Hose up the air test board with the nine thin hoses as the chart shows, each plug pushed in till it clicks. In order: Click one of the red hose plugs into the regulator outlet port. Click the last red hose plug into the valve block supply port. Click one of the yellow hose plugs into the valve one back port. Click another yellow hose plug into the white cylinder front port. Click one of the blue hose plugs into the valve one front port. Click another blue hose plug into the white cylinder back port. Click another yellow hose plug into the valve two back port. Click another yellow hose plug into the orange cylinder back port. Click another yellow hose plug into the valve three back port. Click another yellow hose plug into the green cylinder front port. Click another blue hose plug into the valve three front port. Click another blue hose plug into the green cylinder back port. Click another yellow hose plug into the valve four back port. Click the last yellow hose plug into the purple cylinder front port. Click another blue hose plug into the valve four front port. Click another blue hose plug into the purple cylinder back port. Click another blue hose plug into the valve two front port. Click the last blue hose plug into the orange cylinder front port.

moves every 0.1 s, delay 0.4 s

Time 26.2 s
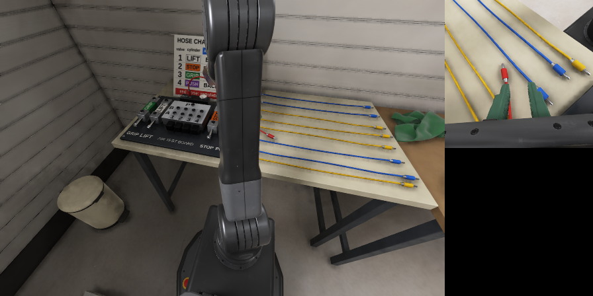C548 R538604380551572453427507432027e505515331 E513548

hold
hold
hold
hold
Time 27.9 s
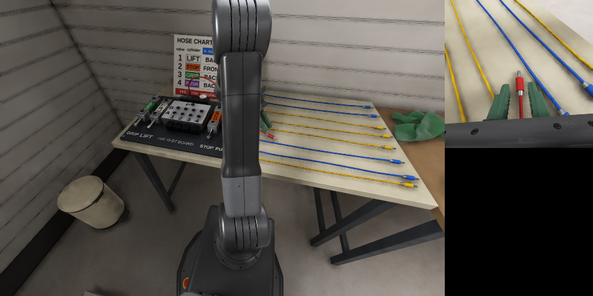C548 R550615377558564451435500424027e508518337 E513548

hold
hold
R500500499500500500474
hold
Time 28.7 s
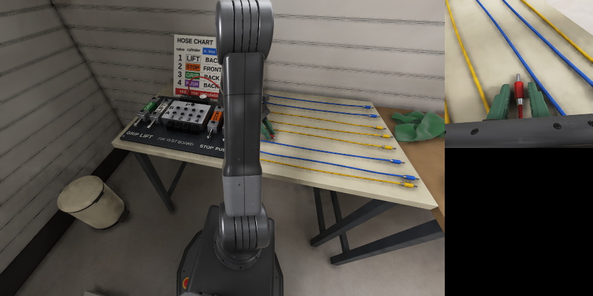C548 R553621374558564450435500424027e509519339 E513548

hold
hold
R500494499501500500500
R499488499502501500500
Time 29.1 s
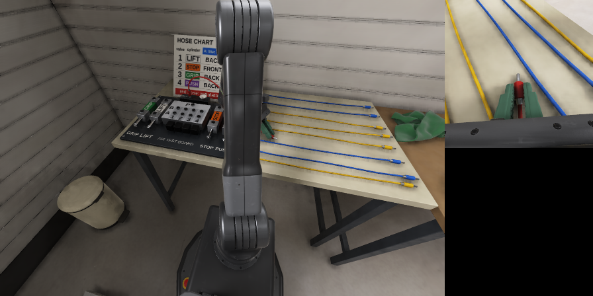C548 R553621374558564450435500424014e509519339 E513548

R494481501504502502500
R487477504507504504500
R479478507511506505500
R474481510514507506500
R470484512515508506500
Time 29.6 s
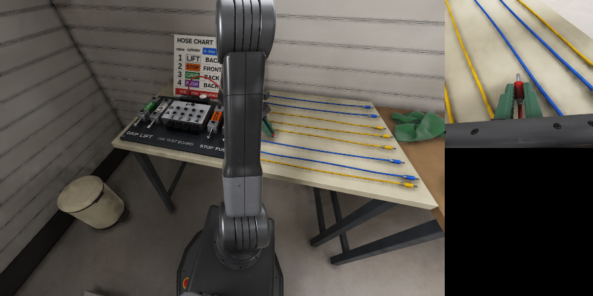C548 R552616375557567452434501425014e509517335 E513548

R469485512515508505500
R468486513515508504500
R468487513516508505500
R468488514516508505500
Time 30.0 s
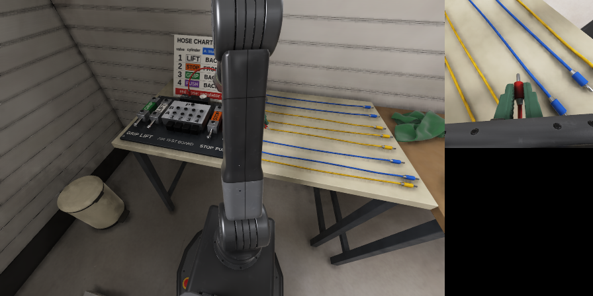C548 R541608380547579461426510433014e507512325 E513548

R467487514515508504500
R467488515515508504500
R467488515515508505500
R468489515515507506500
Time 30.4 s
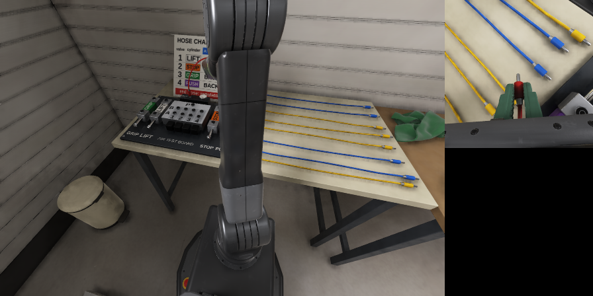C548 R528603385538589474419519444014e506509319 E513548

R468490515515507506500
R468491515515507507500
R467493516515507507500
R468495516515507507500
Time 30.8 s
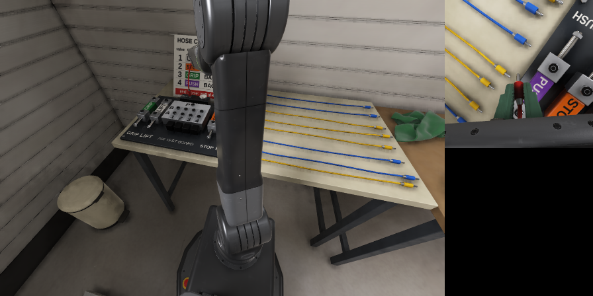C548 R514597392531595491412525460014e504508313 E513548

R469495515515507508500
R469496515515507508500
R470496515515506508500
R470497515515506508500
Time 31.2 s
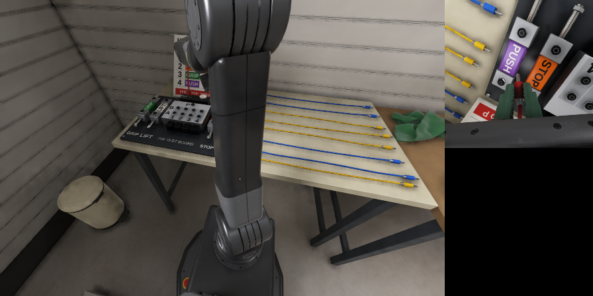C548 R497594401521597513405523478014e502506308 E513548

R471497514515506508500
R471498514516505507500
R473499515516505507500
R475502514516505507500
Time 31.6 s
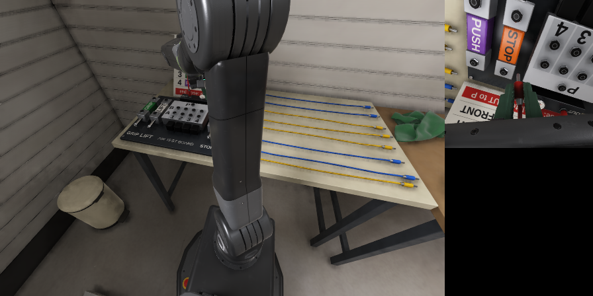C548 R485592407513594531402516491014e501506306 E513548

R477506513515504506500
R483511509512503504500
R491515505508502503500
R496513501
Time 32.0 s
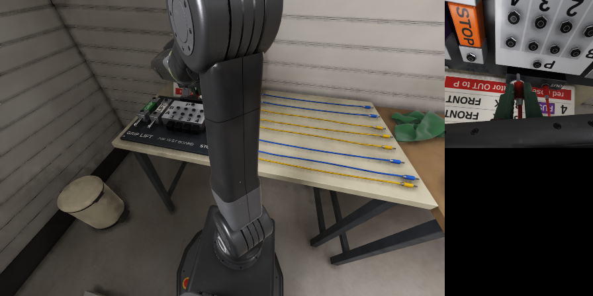C548 R473592414507586551400506502014e499506305 E513548

R499510500502500500500
R501505499
hold
hold
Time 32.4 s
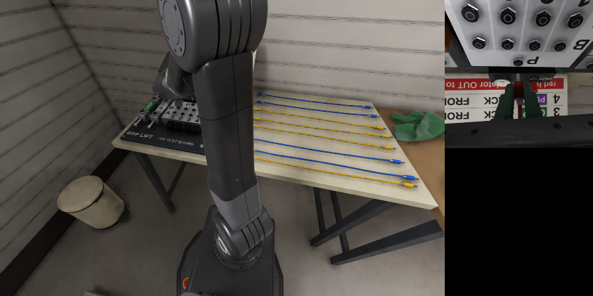C548 R466598417505577564400500507014e496507308 E513548

hold
hold
hold
R501499500
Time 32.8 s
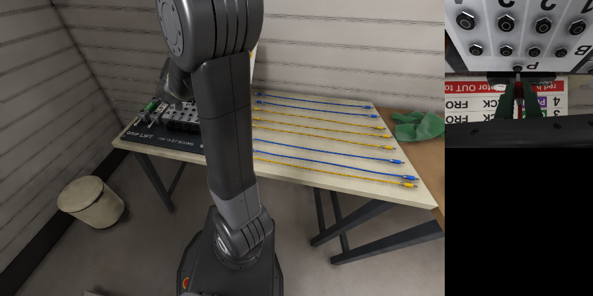C548 R466600417505576565400500507014e495507309 E513548

R502499500
hold
hold
hold
R500501499
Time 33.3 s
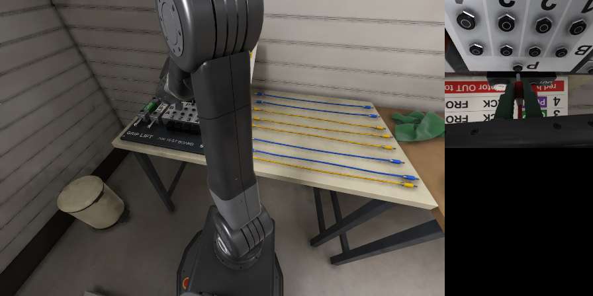C548 R466599417505576564400500507014e496507309 E513548

R500503499
R499504498499500501500
R500505498
R500505499
R501505500
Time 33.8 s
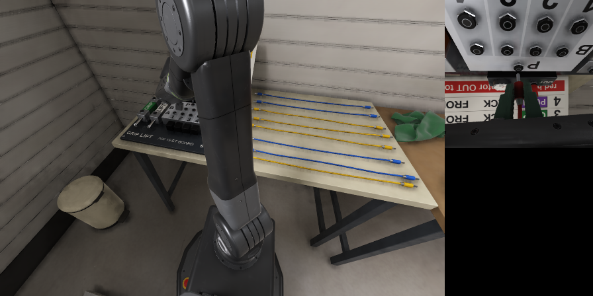C548 R466600417505576564400500507014e495508309 E513548

R501505500
R500506500
R500507500
R501509500
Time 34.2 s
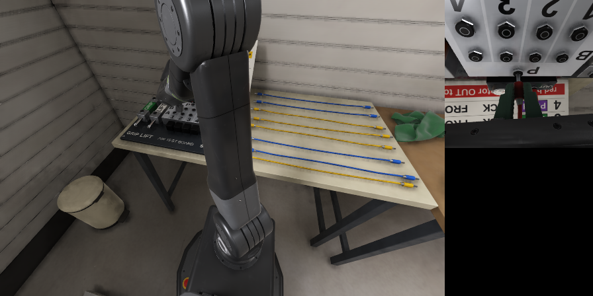C548 R466602417504577564400500507014e495508310 E513548

R501507500499499500500
R501509501
R500511501
R500513501
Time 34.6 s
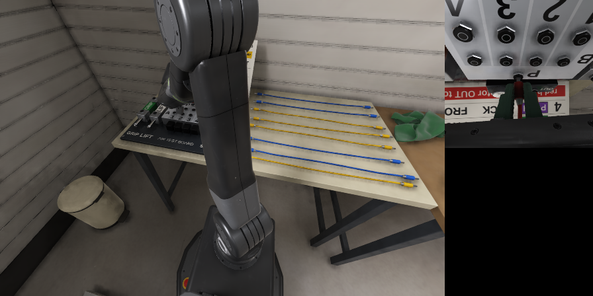C548 R466604417505577564400500507014e494508311 E513548

R500514501
R500500501500500500500
R500500501498500500500
hold
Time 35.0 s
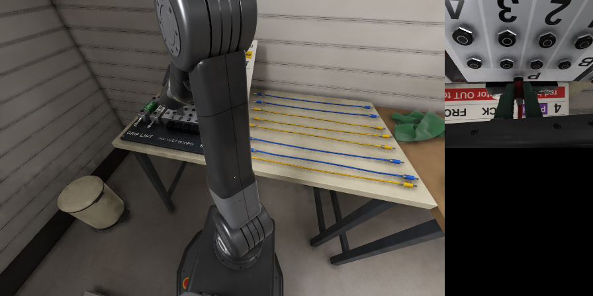C548 R465605417504576565400500507014e494508312 E513548

hold
hold
hold
hold
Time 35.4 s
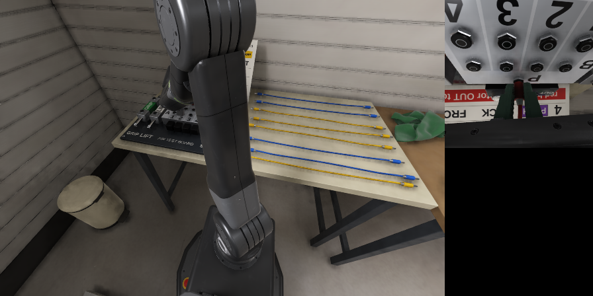C548 R466606417505577563400500507014e494509312 E513548

R500501500500500501512
R500500499
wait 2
R501500499
R501499499
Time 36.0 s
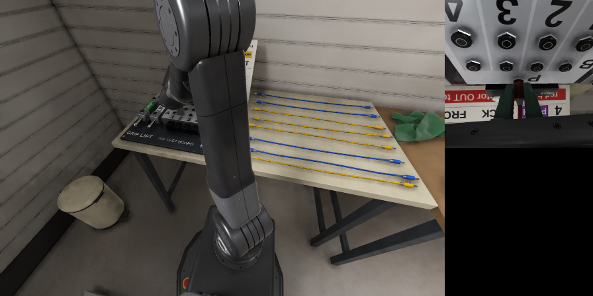C548 R466606417504577564400500507014e494509312 E513548

R501496495
R501494490499500500500
R501491481498502501500
R503489473496505503500
R510490469493508506500
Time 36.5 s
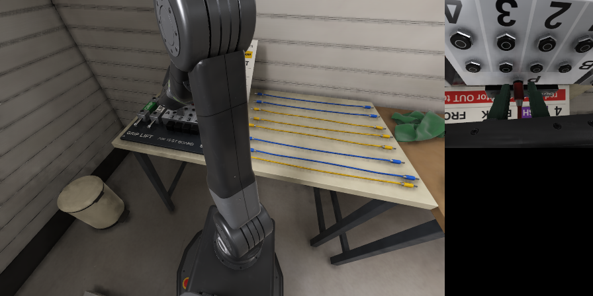C548 R466606417504577563400499507026e494509311 E513548

R516493470491511509500
R523495475491512510500
R529497480491513510500
R531499485490513511500
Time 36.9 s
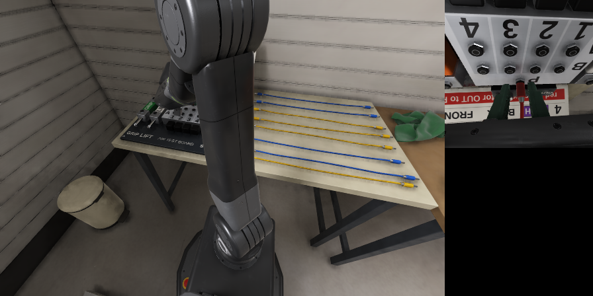C548 R466602407505580560401497512026e499506302 E513548

R532499490491513511500
R533499495491512511500
R533500498491512512500
R532500502492512512500
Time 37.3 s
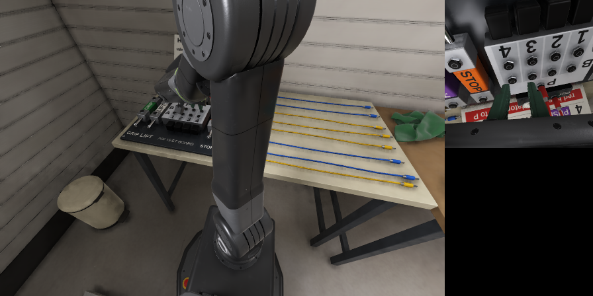C548 R477600397501588548406484532026e506504294 E513548

R531500505492512511500
R530500507491512511500
R530499509491512511500
R530500509491512511500
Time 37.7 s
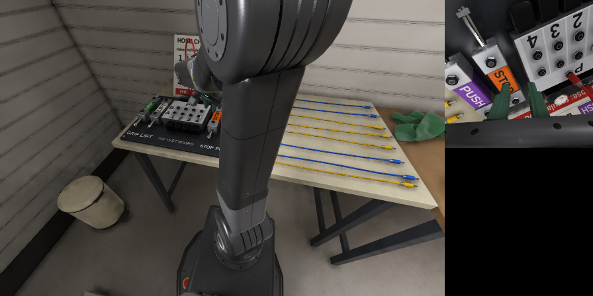C548 R491600395492593536418473551026e509503293 E513548

R529500509491512511500
R529500510491512511500
R528501510491511511500
R528501511491511511500
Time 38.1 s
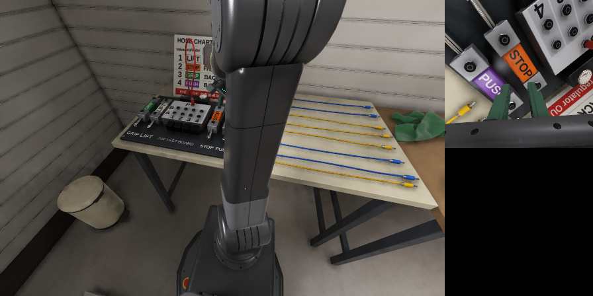C548 R504600398481595526435468569026e511504300 E513548

R528501511490512511500
R527502510490512511500
R527502511491512511500
R526502511491512511500
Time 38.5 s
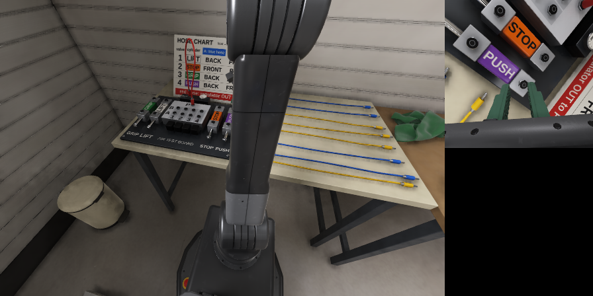C548 R516600402470594519452468582026e514506309 E513548

R526503511491512511500
R526504512491512512500
R526504512492512512500
R526504512493512512500
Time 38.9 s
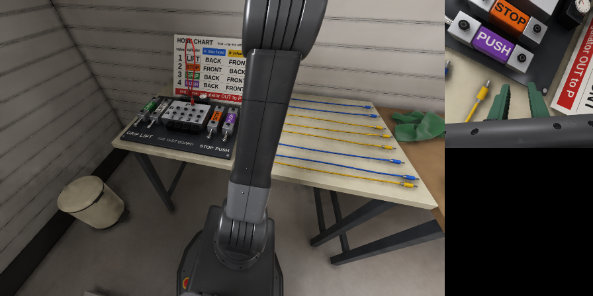C548 R528601407457589512473475593026e521510321 E513548

R525505513493512512500
R525507514494513512500
R523509514495513512500
R516512513496511511500
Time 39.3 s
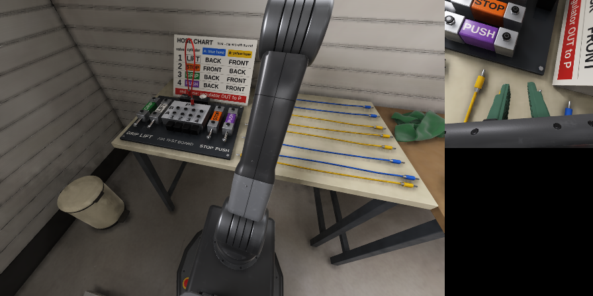C548 R541603413441580510497486599026e534519334 E513548

R508514512497509509500
R502512507499505506500
R498508502500502503500
R497504500
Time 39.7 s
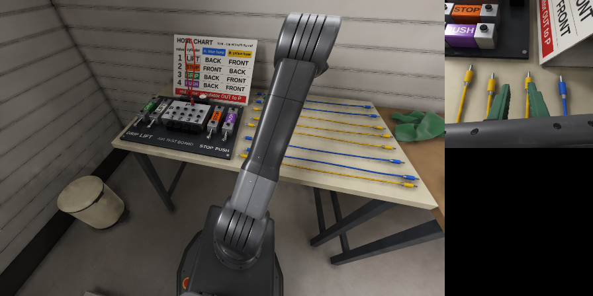C548 R551606419431571514516496599026e542525340 E513548

hold
hold
hold
hold
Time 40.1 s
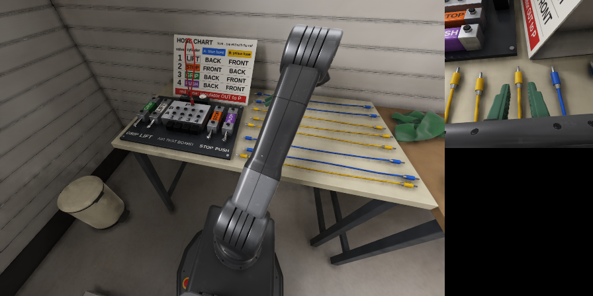C548 R553612423425564519525501597026e547530345 E513548

hold
R498499499
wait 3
R492503501
R485508503
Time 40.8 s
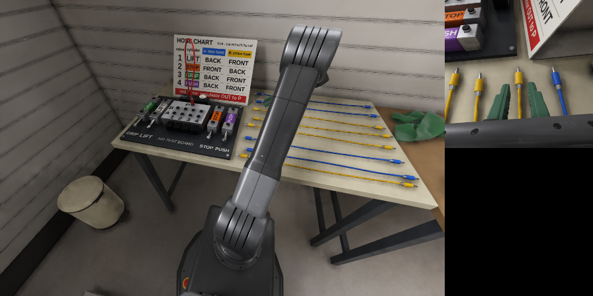C548 R552612423425564519525500597026e547530345 E513548

R481511504500499500500
R481512503
R486512502
R492510501
R496508500
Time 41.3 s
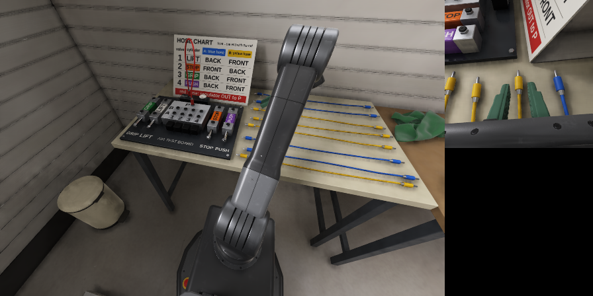C548 R548614424425564519524500597026e545530345 E513548

R498506499
R499503499
hold
R499499500500500500475
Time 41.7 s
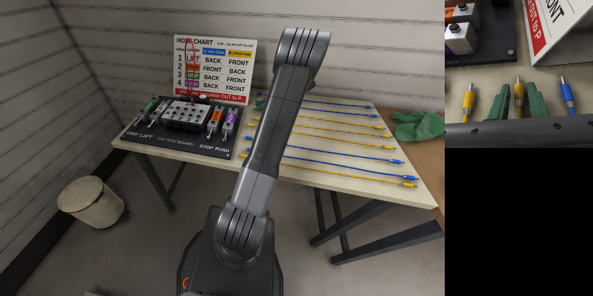C548 R543620425425564518524501597026e543531348 E513548

hold
hold
R500499499
hold
hold
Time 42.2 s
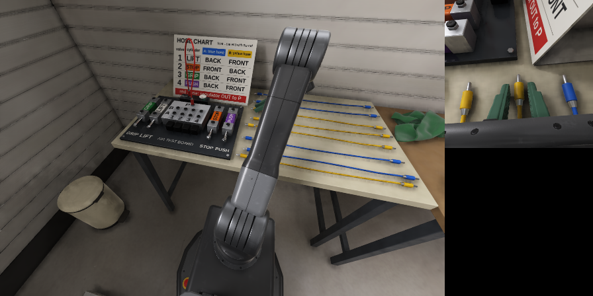C548 R543621425425564518524501597026e543531348 E513548

hold
hold
R499494499500499499500
R499488499500499498500
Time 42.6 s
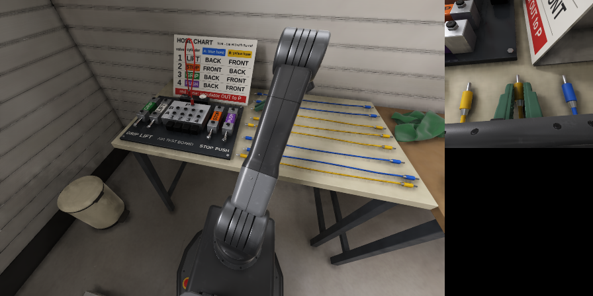C548 R543621425425564518524501597014e543531348 E513548

R496481501501496496500
R492476502502493493500
R486476504502490490500
R482477505503488488500
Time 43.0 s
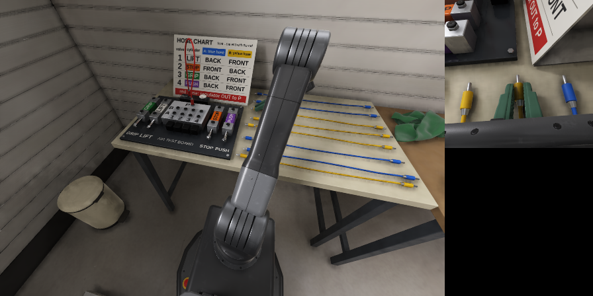C548 R543619425426564517523500597014e543530347 E513548

R479479506504488488500
R478480506505488489500
R477482505506487489500
R477483504507486489500
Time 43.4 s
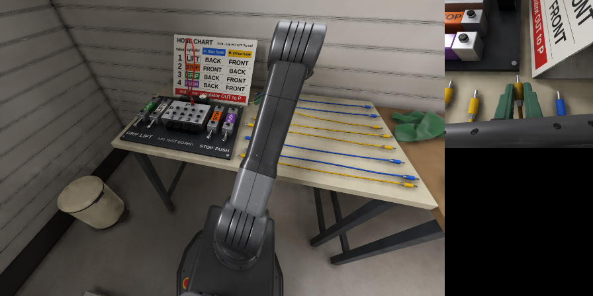C548 R538610427432573511511496599014e535526345 E513548

R476484503507486490500
R475485502507487491500
R474485501508487492500
R474485498508486492500
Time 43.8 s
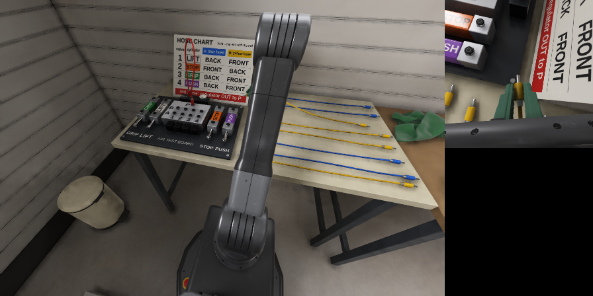C548 R530602429443582505493489599014e528524344 E513548

R474487495508485492500
R473489493508485492500
R474492489508486493500
R475494485508486493500
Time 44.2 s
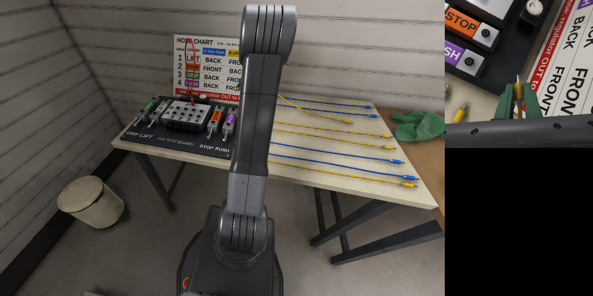C548 R518595430456590504467479592014e518520340 E513548

R476497480508485494500
R477499477508485494500
R480502474508486493500
R482504471509486493500
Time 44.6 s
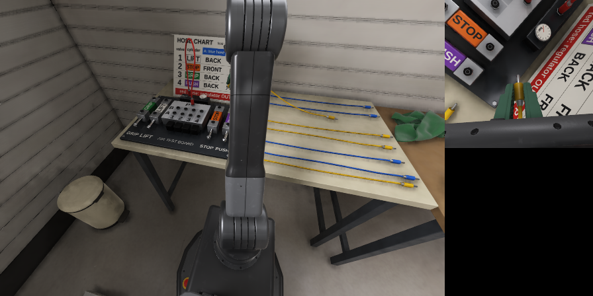C548 R506591427465594506445474579014e511515331 E513548

R483506469509486493500
R483507468509486493500
R480507468510487492500
R477507469510488491500
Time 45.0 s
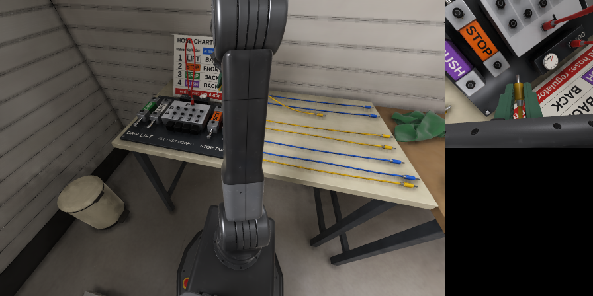C548 R496591417473596512426472561014e507509318 E513548

R472506474511490491500
R467504480512491491500
R461500491512493490500
R458497502513495489500
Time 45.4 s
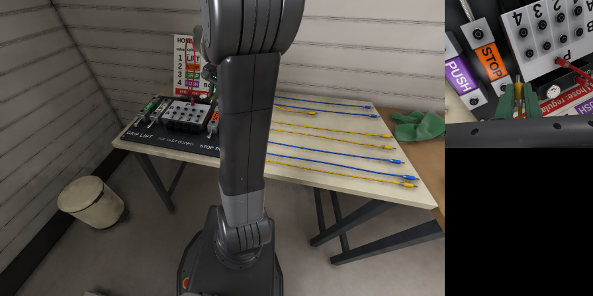C548 R487595403482596521412474540014e506505303 E513548

R458495512513497489500
R460493518514499489500
R463495522514501490500
R467499522514502490500
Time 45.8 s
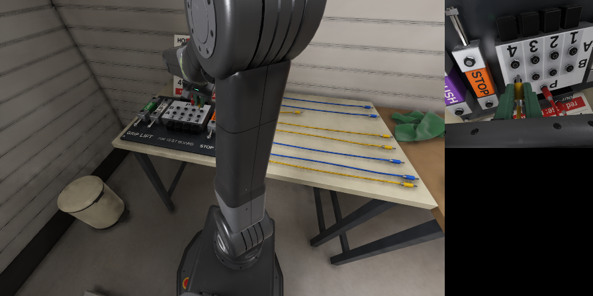C548 R472596397493593537405483525014e503504297 E513548

R477507518511502493500
R486512512507501496500
R495512505504500498500
R500509501
